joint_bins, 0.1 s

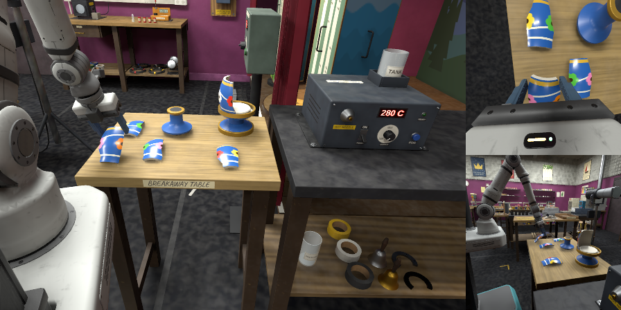R joints 9 25 135 -85 12 87, 481 -114 66, 27 -26 -93, -26 -95 19, 65. Torso joints 544. Camera -360 -228 465, 82 -26 -52, -28 -96 4

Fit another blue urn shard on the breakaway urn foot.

127 126 126 155 133 104 149 128
